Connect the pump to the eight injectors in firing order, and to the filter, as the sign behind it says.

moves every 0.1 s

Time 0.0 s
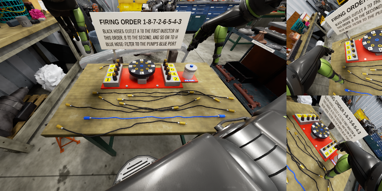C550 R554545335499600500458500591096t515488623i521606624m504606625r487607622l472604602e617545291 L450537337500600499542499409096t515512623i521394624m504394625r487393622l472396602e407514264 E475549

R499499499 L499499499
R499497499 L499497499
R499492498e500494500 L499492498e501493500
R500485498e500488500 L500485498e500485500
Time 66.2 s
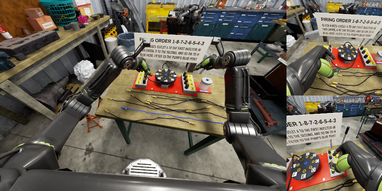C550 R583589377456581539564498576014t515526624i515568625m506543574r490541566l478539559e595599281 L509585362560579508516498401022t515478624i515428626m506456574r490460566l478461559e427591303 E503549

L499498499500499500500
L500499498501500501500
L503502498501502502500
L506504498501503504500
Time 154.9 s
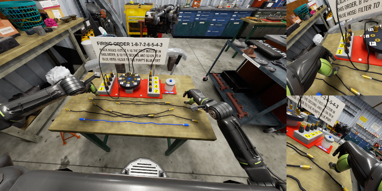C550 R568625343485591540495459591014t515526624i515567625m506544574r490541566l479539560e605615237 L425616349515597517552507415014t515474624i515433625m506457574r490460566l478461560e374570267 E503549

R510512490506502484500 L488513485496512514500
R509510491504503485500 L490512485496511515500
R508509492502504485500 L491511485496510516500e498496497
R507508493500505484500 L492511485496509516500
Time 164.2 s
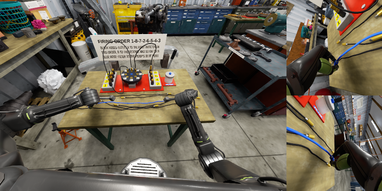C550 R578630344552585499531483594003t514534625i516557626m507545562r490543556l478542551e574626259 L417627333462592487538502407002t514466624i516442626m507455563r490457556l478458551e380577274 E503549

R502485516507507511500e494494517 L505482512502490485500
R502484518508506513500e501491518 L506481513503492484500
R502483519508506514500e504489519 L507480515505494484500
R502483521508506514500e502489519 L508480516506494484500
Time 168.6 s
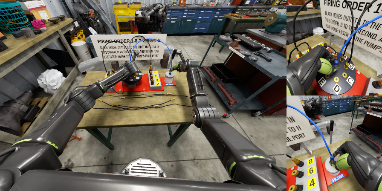C550 R555616409449578537560501580002t516534624i517558626m507545562r490543555l478542551e565595296 L475615404527577557589503454002t515465624i516442626m507455563r490457556l478458551e433583307 E503549

R500501497507500500500t500514495 L500505498
R500503498 L500503499
R500505498 L500503499
R500504499501500500500 L499503499
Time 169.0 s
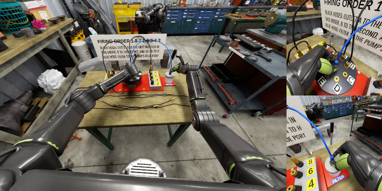C550 R555618409449576541560497580002t515534624i517558626m507545562r490543555l478542551e565599294 L475617404527577558589504454002t515465624i516442626m507455563r490457556l478458551e433584307 E503549

R500503499 L499504499
R500503499 L499504498t501483494i503518493
R500504498 Lt501480492i504521491
Lt501477491i505524490
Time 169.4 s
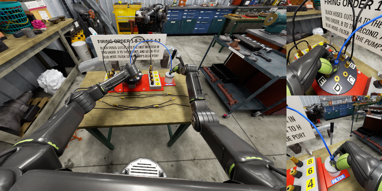C550 R555619409449575542560496580002t515534624i517558626m507545562r490543555l478542551e565599294 L475617405527577558589504454001t516465624i517442626m507455563r490457556l478458551e433585307 E503549

R500503499t501517494i502482493 Lt501474489i505526488
Rt502520493i503479492 Lt501472488i505529486
Rt502523491i504477490 Lt502470487i506530485
Rt502526490i504474488
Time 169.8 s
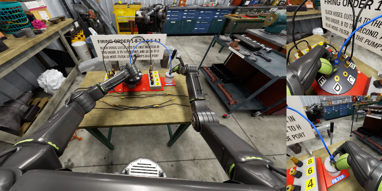C550 R555619409449575542560496580002t515534624i517557626m507545562r490543555l478542551e565599294 L475617405527577558589504454001t516465624i516443626m507455563r490457556l478458551e433585308 E503549

Rt503529488i503472486
Rt503530487i505471485
hold
hold
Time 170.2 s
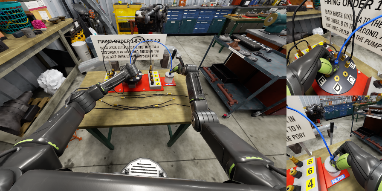C550 R555619409449575542560496580002t515534624i516557626m507545562r490543555l478542551e565599294 L475617405527577558589504454001t516465624i516443626m507455563r490457556l478458551e433585308 E503549

R500504499 L499504499
R500507499t504535483i507466481 L499507499t503465482i507535480
R500509498t504537481i507465479 L499509499t503464481i508536479
R500511498 L499511499
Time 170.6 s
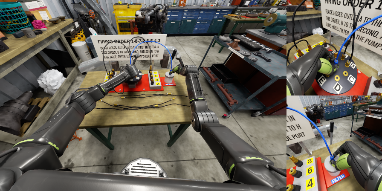C550 R555620409449575542560496580001t515535624i516557626m507545562r490543555l478542551e565600294 L475618405527576558588504454000t516464624i516442626m507455563r490457556l478458551e433585308 E503549

R500511500i507464479 L499512499t502465482i507537479
R500512499t504536482 L499511499
L499510499
hold
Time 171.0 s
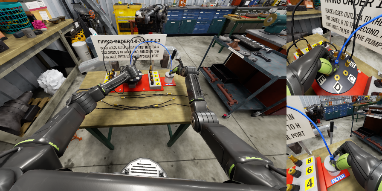C550 R555621410449575543560496580001t516535624i517557626m507545562r490543555l478542551e565600294 L475619405527576559588504454000t516464624i517442626m507455563r490457556l478458551e434586308 E503549

hold
hold
R500503499t501519493i503480492 L499504499t500481493i503520492
R500500499t500501500i500499500 L499500499t501500500i500501500
R500499499t500498500i499502500 L499499499t500502500i499498500
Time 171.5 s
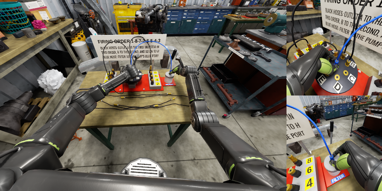C550 R555621409449575542560496580002t516534624i518557626m507545562r490543555l478542551e565600294 L475619405527577558589504454002t516465624i519442627m507455563r490457556l478458551e434586308 E503549

R499499499t499496500i498504500 L500499499t500504500i499496500
R499498498t500493499i499509499m500500502r500499502l500499501 Lt499507500i498492499m500500502r500501502l500501501
R499496497500500500500t499494499i499508499m500497504r500496504l501497503 L500496498t499507500m500503504r500504504l501503503
R500494497t499496500i499505499m500498508r500499505l500499504 L500493498t498507500i498496499m500501509r500501505l501502505
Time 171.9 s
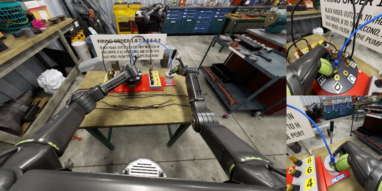C550 R555621408449575541560497580012t516527624i516565626m507545564r490542557l478541552e565600293 L475619404527577558589504454011t516472624i516435626m507456564r490458557l478460552e433586306 E503549

R500491498t499500501i499501500m500499504r500499503l500499503 L500490498t499501500r500501503
R500487499m500500503r500500506l501499506 L499487498i500501500m500499506r500500506l500500502e500492504
R501485498t500500501i500501500m500500502 L499486498t500499500i500499500l500499503
R505489494t500499500i500501500r500499505e510498500 L497489494m499500502r500501505
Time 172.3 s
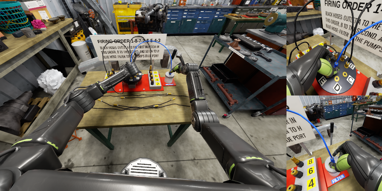C550 R555617408449575541560497580013t515527625i515567626m507543569r490540564l479539558e566599293 L475614404527577558589504454013t515473624i515434626m507457572r490460564l478461556e432583307 E503549

R510494491m500500502r500500502e518501496 L494494488m499500502l500500503
R513498488m500500502e520503493 L493497486499501502500
R514498487m500500502e517503493 L493498486498502504500m500500501
R513499488498499497500m500500502 L493500488497505507500
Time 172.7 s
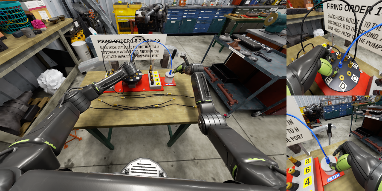C550 R561615404449575542560497580014t515526625i515568626m507543572r490540566l479539559e574601290 L472613399525579556588506452014t515473624i515433625m506457574r490460566l478461559e427584306 E503549

R512500489497499494500m500500502 L494501491495506509500
R510501490496498492500 L495501493494507509500
R509501491495498492500m499501501 L495500493495507509500
R507500493495499492500 L495500494496506508500
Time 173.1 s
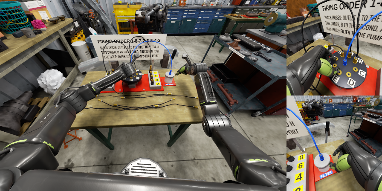C550 R565616400455582537558495581014t515526625i515568626m507543573r490540566l479539559e577601289 L470614396520585549582512444014t515473624i515433625m506457574r490460566l478461559e424583306 E503549

R506500494497499493500 L497500496496504507500
R503499496m500500501 L498500497
R501499497499500499500 L500500498499501501500
hold
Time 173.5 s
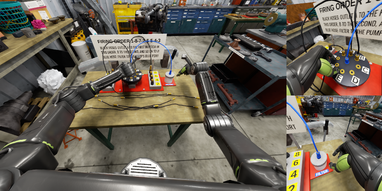C550 R568617399461586533557494582015t515526625i515568626m506543574r490540566l479539559e578600289 L469615394516588544578516440014t515473624i515433625m506457574r490460566l478461559e423582306 E503549

L499499499
hold
hold
B496500500
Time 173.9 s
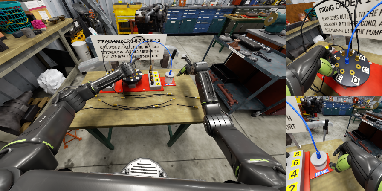C550 R568617398462586533557494582014t515526625i515568626m506543574r490540566l479539559e578600289 L469615394516589544578516439014t515473624i515433625m506457574r490460566l478461559e423582306 E503549

B485501500
B469503500
B456504499
B448505499
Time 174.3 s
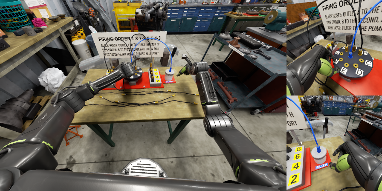C551 R567617397461586532557495582014t515526625i515568626m506543574r490540566l479539559e578601286 L469615392516589543578516439014t515473624i515433625m506457574r490460566l478461559e422582303 E503549

B445505499
B448505500
B458504500
B472502500
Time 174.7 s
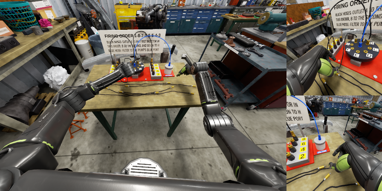C550 R568616399462586533557494582014t515526625i515568626m506543574r490540566l479539559e578600289 L469614395516588544578516439014t515473624i515433625m506457574r490460566l478461559e423582306 E503549

B488501499
hold
hold
hold
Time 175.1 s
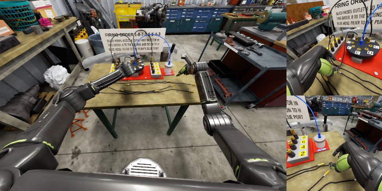C550 R568617399461586532557495582014t515526625i515568626m506543574r490540566l479539559e578600289 L469615395516589543578516439014t515473624i515433625m506457574r490460566l478461559e424582306 E503549

hold
hold
hold
hold
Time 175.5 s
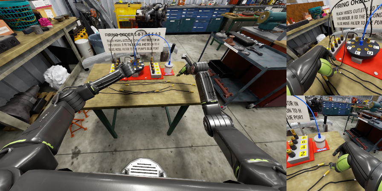C550 R568616398462586533557494582014t515526625i515568626m506543574r490540566l479539559e578600289 L469614394516588544578516439014t515473624i515433625m506457574r490460566l478461559e423582306 E503549

hold
hold
R502499496499499497500 L498500497499502503500
R506500493497499494500 L497500495497504506500
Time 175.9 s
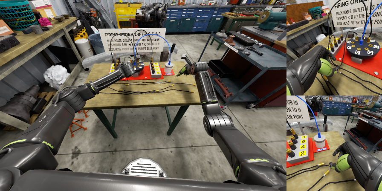C550 R568617398463587532556494582014t515526625i515568626m506543574r490540566l479539559e578600289 L469615394515589543577517438014t515473624i515433625m506457574r490460566l478461559e423582306 E503549

R508501492495499491500 L496501495495506508500
R509502492494498490500 L496502495495507510500
R510503491493498488500 L495504494494508512500
R511504490493498486500 L495505494493509514500
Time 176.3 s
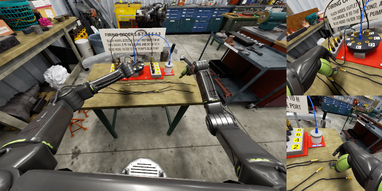C550 R573619395476594523553493584014t515526625i515568626m506543574r490540566l479539559e581598290 L467617392505594534567522429014t515473624i515433625m506457574r490460566l478461559e422580306 E503549

R510505490493497485500 L494505494492509514500
R511505490492497485500 L494505494492509514500
R511505489492497485500 L495506494493510515500
R511505489492497485500 L496506494493510515500
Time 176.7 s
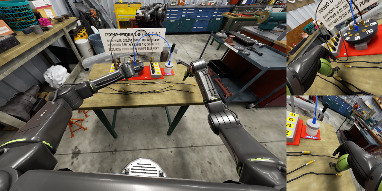C550 R578621390497599512548491588014t515526625i515568626m506543574r490540566l479539559e582597290 L464620389488596524551526418014t515473624i515433625m506457574r490460566l478461559e422578307 E503549

R510507490492497484500 L496507494493509515500
R510507491492498484500 L495507494493509514500e503494503
R510507490492497484500 L495507494493509515500
R510506490492497484500 L495507494493509515500
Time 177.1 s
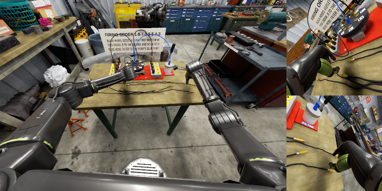C550 R583624386517598501542491590014t515526625i515568626m506543574r490540566l479539559e583596291 L461623387472594517535527410014t515473624i515433625m506457574r490460566l478461559e423576308 E503549

R510507490492497484500 L496509493492508515500
R510508491492497484500 L495509493492508515500
R510509491492497484500 L496509494492508515500
R509509491493497484500 L496509494493508515500
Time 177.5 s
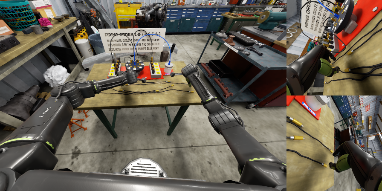C550 R589628382541591491536493593014t515526625i515568626m506543574r490540566l479539559e583595291 L458627385453587511517522404014t515473624i515433625m506457574r490460566l478461559e425576308 E503549

R509509491493497484500 L496509494493508515500
R508510491492497484500 L496510494493508514500
R506509493493497485500 L497509495493507513500
R504508495495497488500 L498508496494506511500
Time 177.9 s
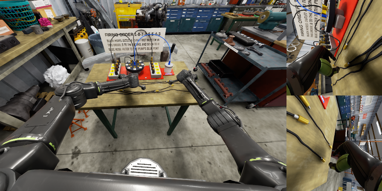C550 R594632379564575484529496596014t515526625i515568626m506543574r490540566l479539559e582596291 L456631382434575509500512401014t515473624i515433625m506457574r490460566l478461559e427577309 E503549

R503506496496498490500 L498507497495505509500e509498503
R502505496496499492500 L498506497496504508500e508499502
R501504497497499494500 L499504498497503506500
R500504498498499495500 L500505497497502505500
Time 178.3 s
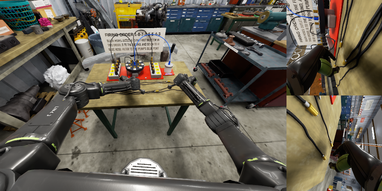C550 R595635377573566482526498596014t515526625i515568626m506543574r490540566l479539559e580597291 L455634382426567509493505400014t515473624i515433625m506457574r490460566l478461559e430577309 E503549

R501504498 L499505498498502504500
R500504498 L499504498
R500502498500500500500 L500502498500501501500
L500500499
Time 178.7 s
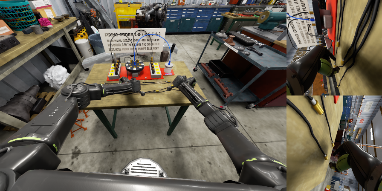C550 R596637377575564481526498597014t515526625i515568626m506543574r490540566l479539559e580598291 L455636381424564509490502400014t515473624i515433625m506457574r490460566l478461559e431578309 E503549

R500499499
hold
R500499499 L500500499
R499503499500499500500 L499504498
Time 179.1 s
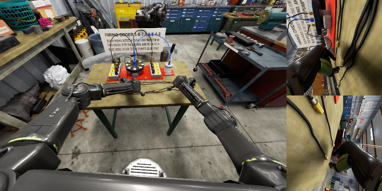C550 R596637377575564481525498597014t515526625i515568626m506543574r490540566l479539559e580598291 L455637381423564509490502401014t515473624i515433625m506457574r490460566l478461559e431578309 E503549

R499509499 L499509498
R500511498500499500500 L499511498
R500509498 L500510499
R500507499 L499508499
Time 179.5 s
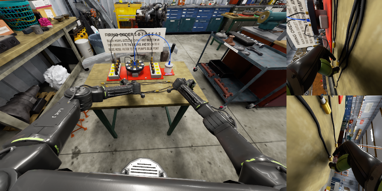C550 R596641377575564482524499597014t515526625i515568626m506543574r490540566l479539559e579599290 L455641381423564509490502401014t515473624i515433625m506457574r490460566l478461559e432580309 E503549

R499505499 L499506499
R499503499 L499504499
R499503499 L499502499
L499501498
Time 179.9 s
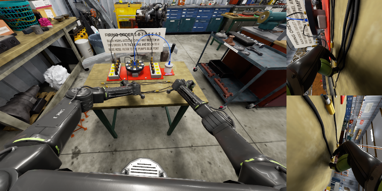C550 R595644377575564482524498597015t513526625i515568626m506543574r490540566l479539559e578599290 L455643381423564509490502401013t514473624i515433625m506457574r490460566l478461559e433581309 E503549

hold
Rt502501500 Lt502501501
Rt502506500i500495500 L499500499499500500500t502497501i500505500
Lt502496500
Rt502506500i500494500 Lt501495500i500506500
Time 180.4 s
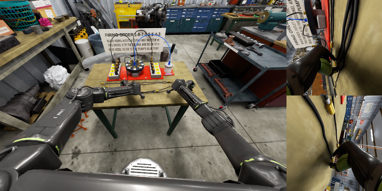C550 R595644378575564482524498597012t513527625i515566626m506543574r490540566l479539559e577599291 L455643381423564509490502400012t514472625i515434626m506457574r490460566l478461559e433582309 E503549

Rt501506500i500493500 Lt501494500i500506500
Rt502506500i501493500 Li501506500
Rt501506500i501493500 Lt501495500i501507500
R500500498t501506499i501492499 Lt501494499i501505499
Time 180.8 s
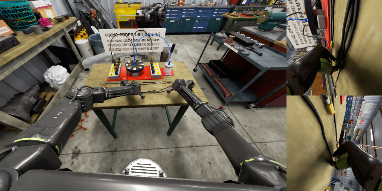C550 R595644378575564483524498597003t514533625i515560627m506543574r490540566l479539559e577599291 L455643381423564509490502401005t514467625i515438627m506457574r490460566l478461559e433581309 E503549

Rt501505499i501493498 L499501499t501493500i500503499
R500500498500500500500t502509497i502489496m500500498r500500498l500501499
Rt502513495i503484494m500500497r500500497l500500497 Lt501497499i501505499
R500500498t502514495l501500497 Lt502492497i502512497m500500499r500500499
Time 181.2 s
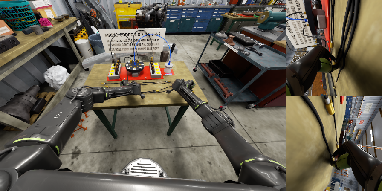C550 R595644378575564483524498597002t514534625i516559626m506543573r490540564l479539558e578599291 L455643381423564509490502401002t514464626i515438626m506457574r490460566l478461559e433581309 E503549

Rt502515495i503484494m500500497r500500497l501500497 Lt503487495i503517495m500500497r500500497l501500498
Rm500500497r500500497l501501497 Lt502484495i503519494
Rm500500497 Lt502484495m500500497r500500497l501499497
Rm500500497r500500497l500500498 Lm500500497r500500497
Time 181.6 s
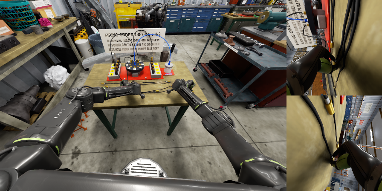C550 R596644378575563483524498597001t514535624i516559626m506544569r490540560l479540554e578599290 L455643382423563509490502401001t514464625i515440627m506456571r491460563l479460556e433581309 E503549

Rm500500497l500500498 Lm500500497l500500498
Rm500500497r500501497l500500498 Lm500500497r500500497l500500498
Rt503518494i503481493m500500497 Lt503482493i504521492m500500497r500500497l500500498
R500499498t504526490i505473488m500500497l500501499 L500500498t504473489i506530487m500500497l500499498
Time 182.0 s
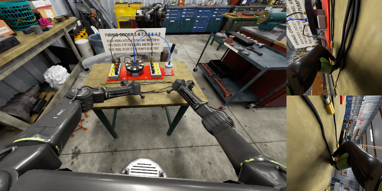C550 R596644378575563483524498597001t514535624i516558626m506544566r491541558l479540552e578599290 L455643382423563509490502401001t514464625i515440627m506456568r491460560l479460554e433581309 E503549

R500497498t505530487i506469485r499501499 L500497498t504469486i506533484m500500497r499499498l500499498
R499493499t504527489i505472487m500501498 L499492498m500500497r499499498l500499498
R499489499t503519493i504481492m500501498r499501499l500501499 L498485499500500499500t504472488i505529486m500500497l500499498
R499487499502501503500t502515495i502485495r500501499 L497483498500499497500t504481493i503521491r500499498
